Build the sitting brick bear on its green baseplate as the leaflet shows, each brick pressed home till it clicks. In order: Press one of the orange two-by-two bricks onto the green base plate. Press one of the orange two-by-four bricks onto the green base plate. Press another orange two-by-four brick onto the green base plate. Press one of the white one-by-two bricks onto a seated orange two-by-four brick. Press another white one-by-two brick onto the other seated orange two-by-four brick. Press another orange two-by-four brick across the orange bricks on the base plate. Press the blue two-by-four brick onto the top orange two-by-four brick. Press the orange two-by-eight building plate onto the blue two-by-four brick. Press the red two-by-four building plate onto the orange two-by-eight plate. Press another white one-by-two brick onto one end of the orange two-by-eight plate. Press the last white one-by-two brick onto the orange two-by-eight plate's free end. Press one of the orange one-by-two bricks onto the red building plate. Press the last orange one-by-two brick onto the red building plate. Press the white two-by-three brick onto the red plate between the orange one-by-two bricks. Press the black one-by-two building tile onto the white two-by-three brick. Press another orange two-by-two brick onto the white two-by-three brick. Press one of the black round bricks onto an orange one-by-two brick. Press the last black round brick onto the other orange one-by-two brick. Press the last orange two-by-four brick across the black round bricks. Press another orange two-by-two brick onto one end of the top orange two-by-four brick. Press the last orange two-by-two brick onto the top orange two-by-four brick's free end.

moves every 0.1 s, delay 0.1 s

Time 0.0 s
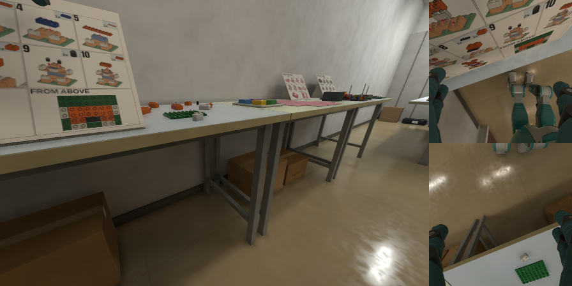C520 R520462298499600501402499483126t500425646i512574647m488574647e593420301 L421465310500600501599500517126t500575645i512426647m488426647e377426253 E490520

hold
R500498500 L500498500
R500494500e497503506 L500493500e498502503
R500487499e496502509 L500487500e498500505
R500482499e495496508 L500483500e499495505
R500478499501500500500e495491506 L501477499501500500500e500491505
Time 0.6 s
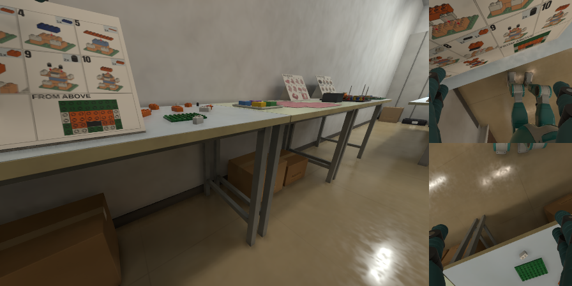C520 R520460297499600500401499483126t500425646i512574647m488574647e591424303 L421464310500600501599500517126t500575645i512426647m488426647e377429254 E490520

R500473500e495488504 L501472499e501487505
R500475500e496486502 L500475499e502485503
R500479500e497486501 L500479500e502485502
R500482499e498485500 L500481500e501485501
R499480499e499483499 L500480500e501483500
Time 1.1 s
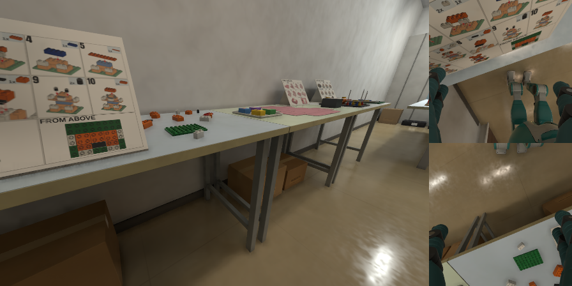C520 R520459296499600501401499483126t500425646i512574647m488574647e590427303 L422462308500600502599500517126t500575645i512426647m488426647e378433254 E490520

R500478500501500500500e499482498 L500478499e502481499
R500478500e499482498 L500477499501500501500e502481499
R500478499e499481497 L500477500e502480498
R500477499e500479495 L500477500e503478497
R500479499e501481494 L500479499e503479497
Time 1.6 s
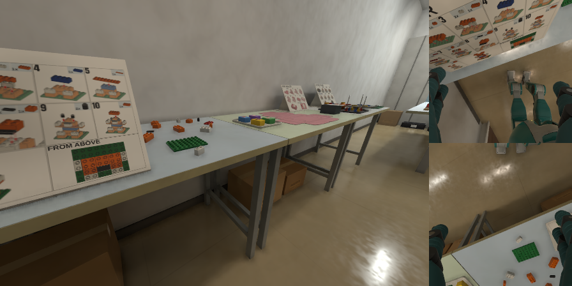C520 R520460294499600502401499483126t500425646i512574647m488574647e589430300 L422463306499600503599500517126t500575645i512426647m488426647e380435252 E490520

R500481499501500500500e500482494 L500481499e503481496
R500483500e500485494 L500483500e502484497
R500482500e501484493 L500482500e503482496
R500480500e501481491 L500480500e505480494
R500483500e500484490 L500483500e506482495
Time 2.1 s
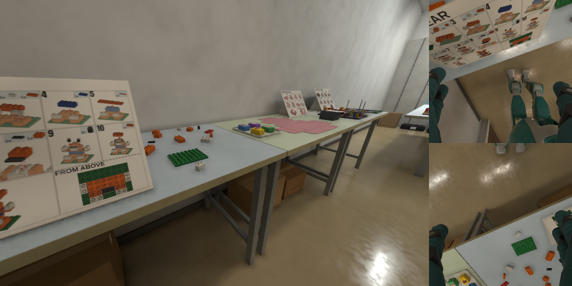C520 R521462292499600503401499483126t500425646i512574647m488574647e590434295 L422465305499600503599500517126t500575645i512426647m488426647e382438249 E490520

R500485501499500500500e500486489 L500486500e507483494
R499488501e501487487 L500489502e509484493
R499496503499500500500e499496491 L500498503499500500500e508493497
R499502503498500500500e498505499 L499504503498500499500e504502502
R500504503 L499505502
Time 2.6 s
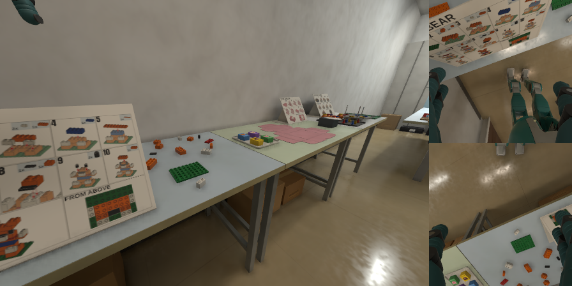C520 R520471292499600500401499483126t500425646i512574647m488574647e589443289 L422474305500600501599500517126t500575645i512426647m488426647e386445246 E490520

L500501501
hold
L500496498
E502500
E519501
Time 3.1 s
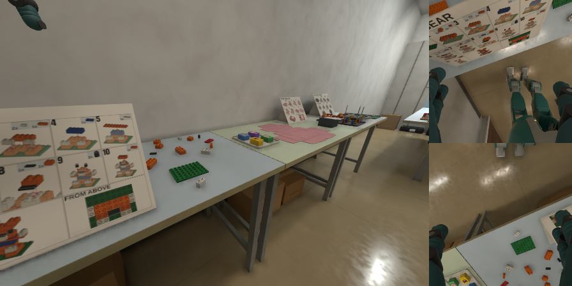C520 R521470293499600500401499483126t500425646i512574647m488574647e589442290 L422474305500600501599500517126t500575645i512426647m488426647e386445246 E490520

E548504
E579506
E598508
E598508
E578506
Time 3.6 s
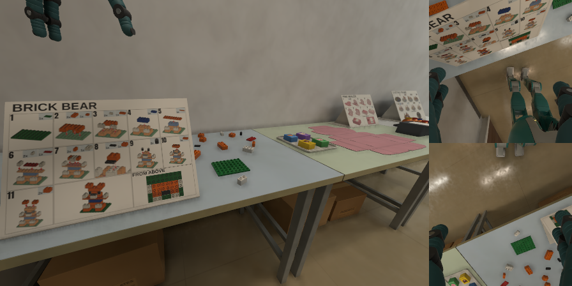C522 R544470280499600501402499522126t500425646i512574647m488574647e606442252 L458473329500600500598500478126t500575645i512426647m488426647e402444288 E512522

hold
hold
hold
hold
hold
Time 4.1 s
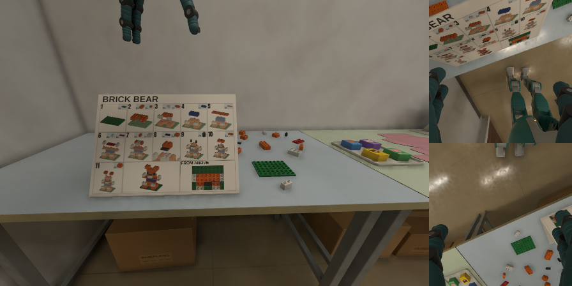C523 R552469273499600501407499537126t500425646i512574647m488574647e609441235 L474473335501600500593500463126t500575645i512426647m488426647e413444303 E521522

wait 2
R512506495e509497485 L486508500500494501500t500498501i500502501m500502501e485497493
R525513490e519493468 L471518500500487501500t500490504i500507503m500507503e470495486
R535518485500501500500e523493457 L461524499500480500500t500495500i500505500m500505500e461500482
R540521483500502500500e523501456 L456527498500474500500
R543521483500502500500e522509456 L453529499500470500500
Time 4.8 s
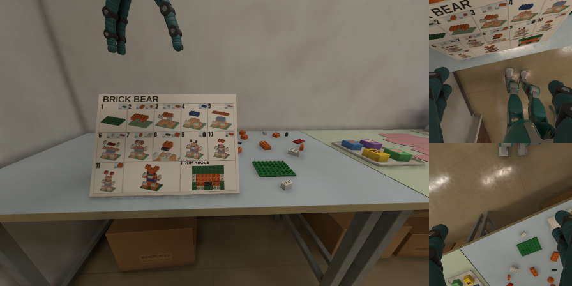C523 R564476268500600501407499538126t500425646i512574647m488574647e618440218 L461481335500600500599500485119t500568647i512432648m488432648e398444296 E522522

R543522484500503500500e519512457 L453529500500468500500t500498499i500502499m500502499
R543522483500503500500 L455528500500466500500t500497499i500504499m500504499
R543522483499503500500 L457527500500465501500t500496500i500504500m500504500
R543522483 L459526500500465501500t500496500i500505500m500505500
R543523484500503499500 L461525500500465500500i500505500m500505500
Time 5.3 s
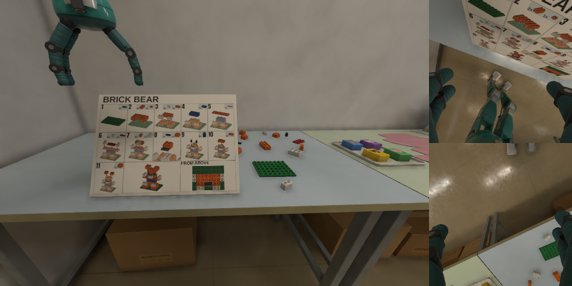C523 R585487260499600501409499542126t500425646i512574647m488574647e625445199 L439496335499600500591501541113t500566645i512436647m488436647e384447286 E522522

R543523484500503499500 L462524500500465500500t500497500i500505500m500505500
R543522483500503500500 L462523499500465501500t500494500i500505500m500505500
R543522483 L463523499500466501500t500497500i500505500m500505500
R542522483500502499500 L463523500500465500500t500494500i500505500m500505500
R539520485500502499500 L463522500500465500500t500498500i500505500m500505500
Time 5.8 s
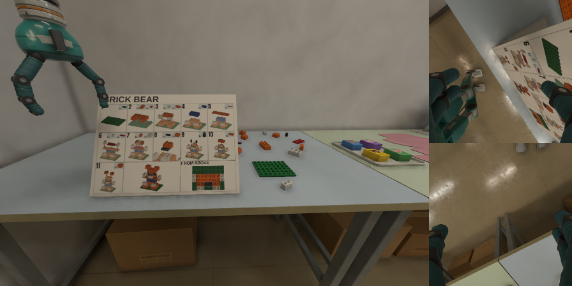C523 R611501250499600500411499546126t500425646i512574647m488574647e626447176 L416510334499600499541501591098t500559646i512444647m488444647e373447273 E522522

R534518487500502499500 L464522500500465500500t500494500i500505500m500505500
R528515489 L463523500500465500500t500498500i500505500m500505500
R521511492500501500500 L463523500500465501500t500494500i500505500m500505500
R512506496 L463523500500465501500t500497500i500501500m500501500
L462524500500465500500t500492500i500507500m500507500
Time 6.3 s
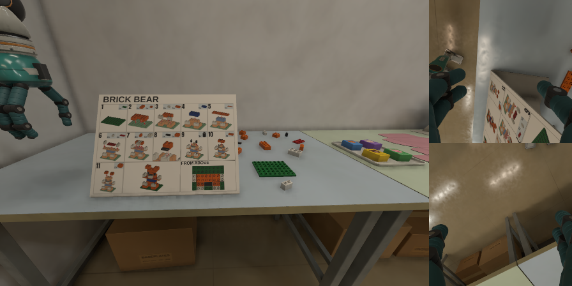C523 R627509244500600500413500549126t500425646i512574647m488574647e624446170 L396523334500600498475501597084t500553646i512451647m488451647e369447267 E522522

L461524500500466500500t500499500i500504500m500504500
L460525500500466500500t500494500i500505500m500505500
L458526499500465500500i500501500m500501500
L456527499500465500500t500492500i500508500m500508500
L454528500501467500500t500500499i500503500m500503500
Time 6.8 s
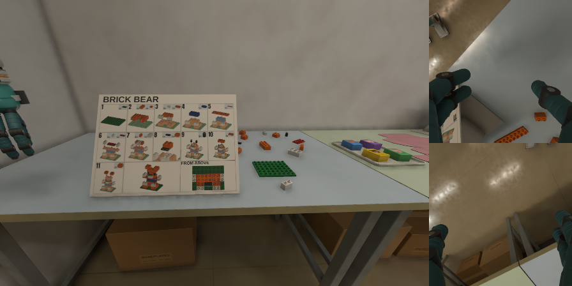C523 R627509244500600500413500549126t500425646i512574647m488574647e624446169 L374537334502600498421503561072t500545646i512456647m488456647e368450267 E522522

L454529500501469500500t500496500i500505500m500505500
L456527500500473500500t500496500i500505500m500505500
L460525499500478500500t500491500e504515514
L468520500501483501500t500495500i500505500m500505500
L477514501501489501500t500495500i500505500m500505500
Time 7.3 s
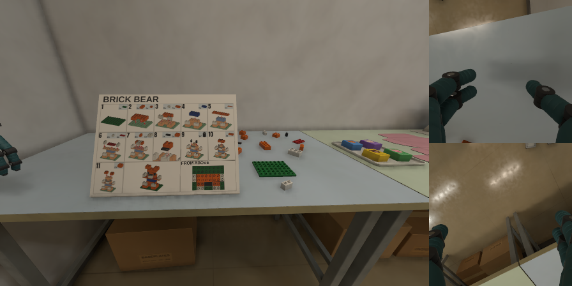C523 R627509244500600500413500549126t500425646i512574647m488574647e625446170 L351551334504600499401504514057t500538646i512464647m488464647e370458273 E522522

L486507499t500495499
R500500499 L496503499500499500500t500486497i500510498m500510498
Lt500496499i500503499m500503499
Lt500503501i500498500m500498500
Li500496501m500496501
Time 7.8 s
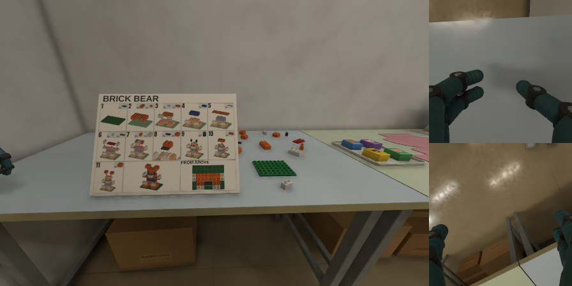C523 R627508244500600500413500549126t500425646i512574647m488574647e624446169 L346554334503600500400503507039t500528644i512472646m488472646e370460274 E522522

B504499497
B512497490
B521495483
B529493477
B537490471
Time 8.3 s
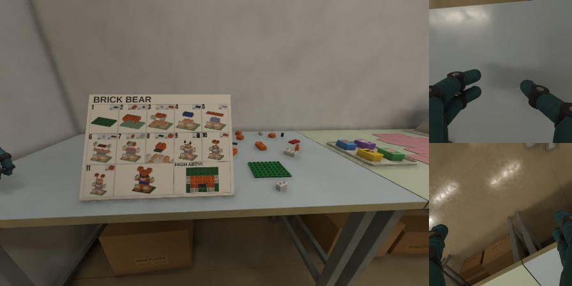C523 R627508244500600500413500549126t500425646i512574647m488574647e625446170 L346554334503600501400503507048t500533645i512468646m488468646e372460277 E522522

B544488465
B550487460
B556485456
B560483452
B563482449
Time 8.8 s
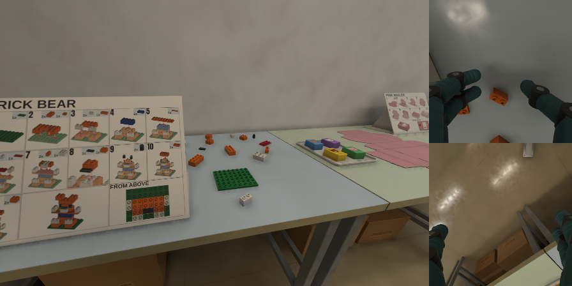C523 R627508244500600500413500549126t500425646i512574647m488574647e625446170 L347554334503600500400503507048t500533645i512468646m488468646e371460274 E522522

B565482447
B566481447
B566481447
B566481447
B564482448
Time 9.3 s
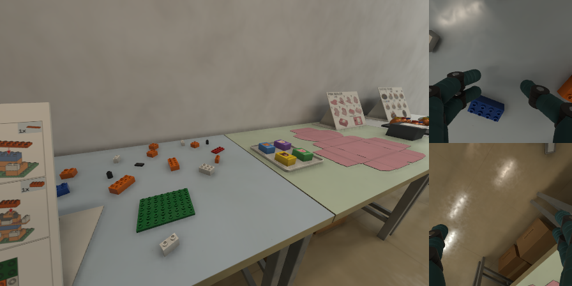C523 R627508244500600500413500549126t500425646i512574647m488574647e626446170 L346554334503600500400503507048t500533645i512468646m488468646e374459279 E522522

B561483451
B556485455
B551486459
B546488463
B539490468
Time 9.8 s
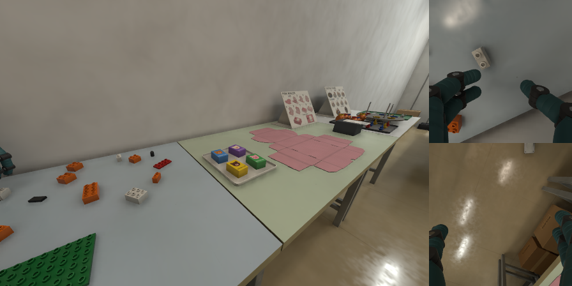C523 R627508244500600500413500549126t500425646i512574647m488574647e625446169 L346554334503600500400503507048t500533645i512468646m488468646e373459277 E521522

B532492474
B524494481
B515496488
B507498494
hold
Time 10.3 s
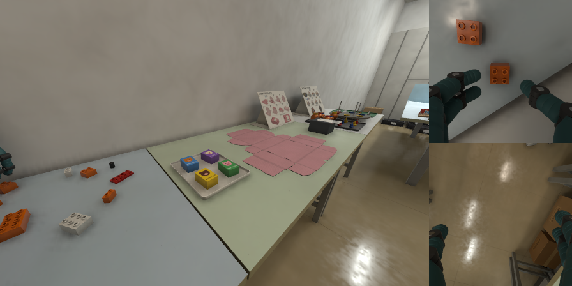C523 R627508244500600500413500549126t500425646i512574647m488574647e624446169 L346554334503600500400503507048t500533645i512468646m488468646e370459274 E521522

hold
hold
hold
hold
hold
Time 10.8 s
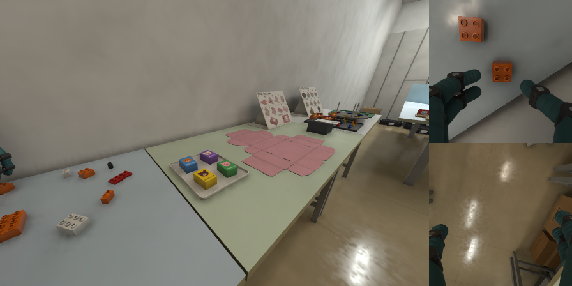C523 R627508244500600500413500549126t500425646i512574647m488574647e624446169 L346554334503600500400503507048t500533645i512468646m488468646e370459274 E522522

hold
L499513500500497500500t500498500i500501500m500501500
L499526501499495500500t500496500i500502500m500502500
L500528501t500499500i500500501m500500501
L500521501i500501500m500501500
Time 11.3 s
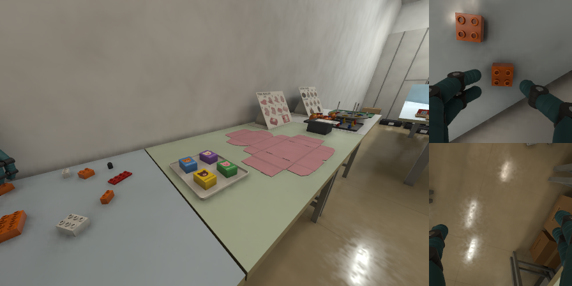C523 R627508244500600500413500549126t500425646i512574647m488574647e624446170 L346559334503600500400503503045t500532646i512469646m488469646e371463276 E522522

L499511500
L500504500
hold
Lt500496500i500504500m500504500
Lt500488500i500512500m500512500
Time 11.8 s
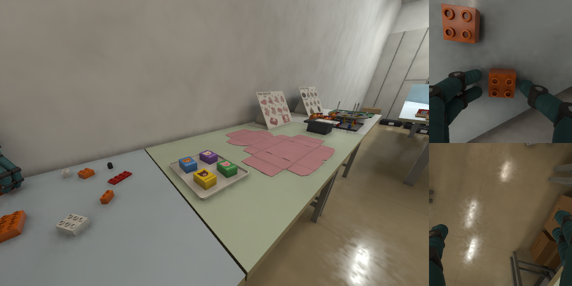C523 R627508244500600500413500549126t500425646i512574647m488574647e624446169 L346565335503600499400503502043t500531646i512470647m488471647e372467278 E522522

Lt500488500i500512500m500512500
Lt500491500i500508500m500508500
Lt500491497i500506498m500506498
Lt500478490i500516494m500516494
L500500500t500468482i500525489m500525489
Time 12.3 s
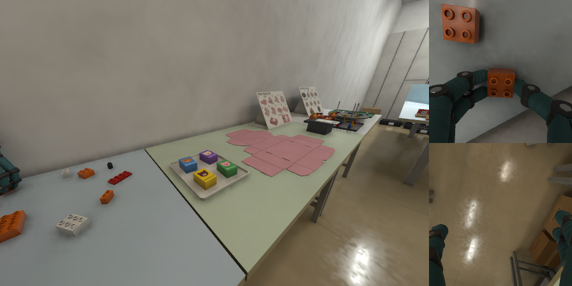C523 R627508244500600500413500549126t500425646i512574647m488574647e624446169 L346565335503600499400503502026t500522646i512478647m488478647e372467278 E522522

Lt500468483i500525489m500525489
Lt500468483i500528488m500528488
hold
hold
L502485497
L506472492
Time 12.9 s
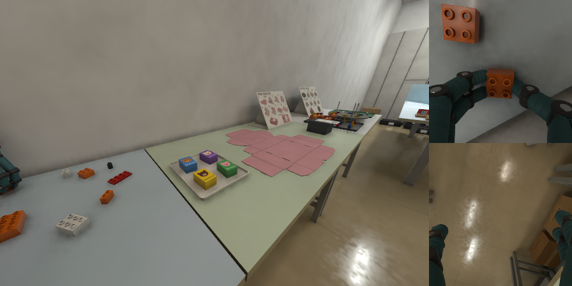C523 R627508244500600500413500549126t500425646i512574647m488574647e625446169 L347563334503600499400503502025t500520645i512478647m488478647e372465277 E522522

L517473480
L528483467
L531488463500500499500
L527491467
L516495480
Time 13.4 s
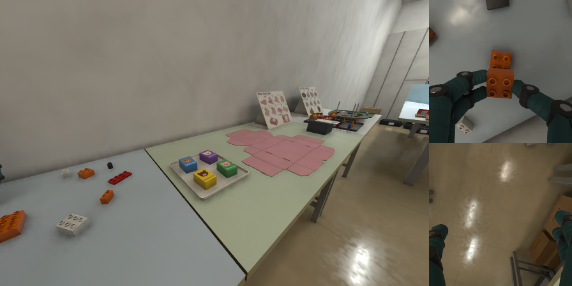C523 R627508244500600500413500549126t500425646i512574647m488574647e624446169 L358553321503600500400503503025t500520645i512478647m488478647e367450264 E522522

L506499493
hold
hold
B499500500
B495503500
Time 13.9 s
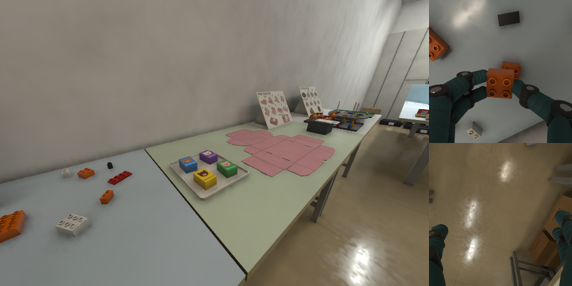C523 R627508244500600500413500549126t500425646i512574647m488574647e624446169 L360553317503600500400503503025t500520645i512478647m488478647e366447260 E522522

B486509501
B476516501
B466522501
B458526502
B452530503
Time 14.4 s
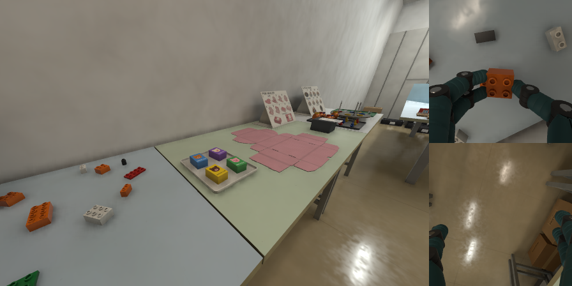C523 R627508244500600500413500549126t500425646i512574647m488574647e626446171 L360553317503600500400503503025t500520645i512478647m488478647e368447261 E521522

B448533502
B446534502
B446534502
B448533503
B451531502
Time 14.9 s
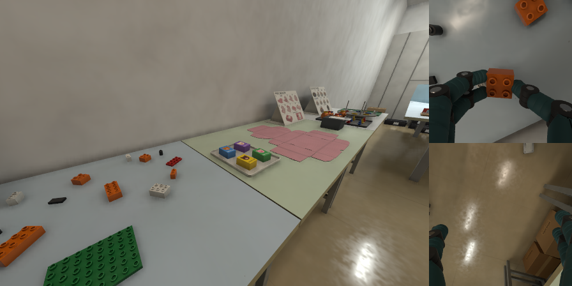C523 R627508244500600500413500549126t500425646i512574647m488574647e625446170 L361553317504600500400504503025t500520645i512478647m488478647e366447260 E522522

B456527502
B463523502
B472518501
B481512501
B491506500
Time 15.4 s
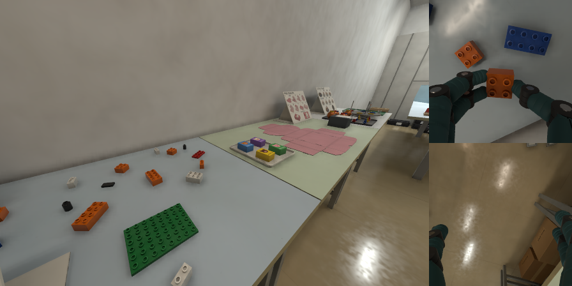C523 R627508244500600500413500549126t500425646i512574647m488574647e625446170 L361553317504600500400504503025t500520645i512478647m488478647e367447260 E522522

hold
hold
hold
hold
Lt500469484i500529487m500529487
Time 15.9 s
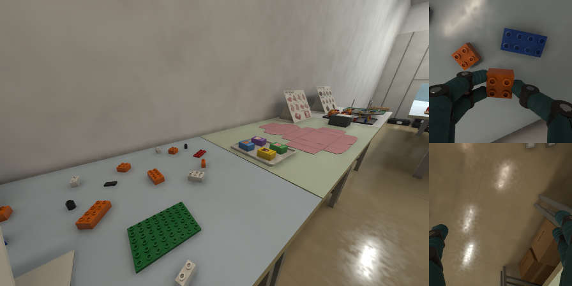C523 R627508244500600500413500549126t500425646i512574647m488574647e624446169 L360553317504600500400504503025t500520645i512478647m488478647e366447260 E521522

hold
hold
L517500505500502500500
L534500509500505500500
L546500509500507500500
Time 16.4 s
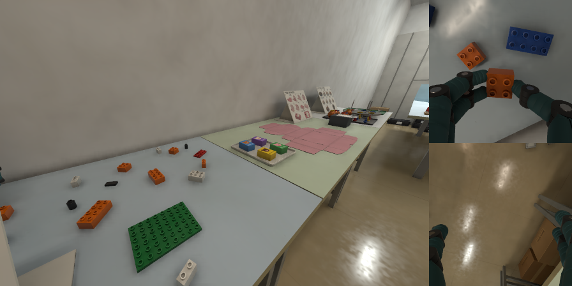C523 R627508244500600500413500549126t500425646i512574647m488574647e624446169 L366553318504600500400504505025t500520645i512479647m488479647e366447260 E522522

L551500507500509499500
L553501506500511499500
L553501506499512499500
L554500506499513499500
L554500506500513500500
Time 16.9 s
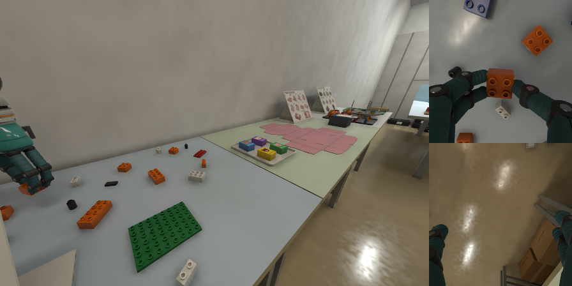C523 R627508244500600500413500549126t500425646i512574647m488574647e624446169 L396553322504600498404505527025t500520645i512479647m488479647e369451268 E522522

L554500506500514500500
L554500504499514499500
L553501498499515499500e514512524
L552502491500515499500e515509522
L552503486500514499500
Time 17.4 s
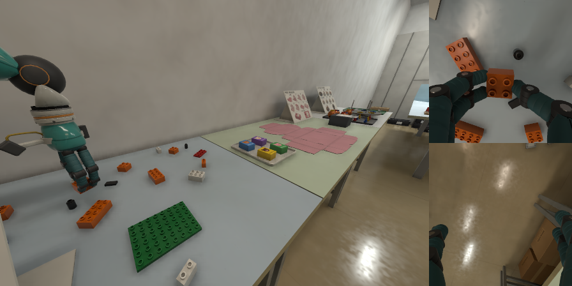C523 R627508244500600500413500549126t500425646i512574647m488574647e624445169 L422553323504600497413505549025t500520645i512479647m488479647e374456278 E522522

L552502484500514499500
L551505481499514500500
L551502483499513500500
L551503483499512500500
L551503483499511499500e532514526
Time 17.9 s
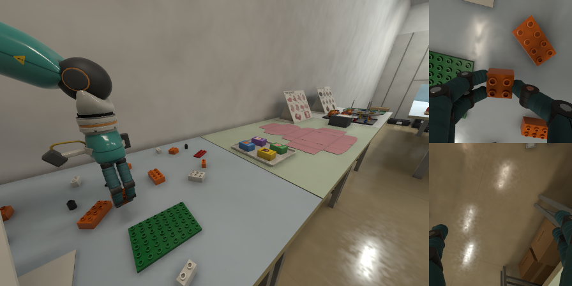C523 R627508244500600500413500549126t500425646i512574647m488574647e624446169 L453555313503600495430506571025t500520645i512479647m488479647e387466293 E522522

L547503484500509499500
L541504486500507500500
L530509489500505500500
L518513494500503500500
L507510497
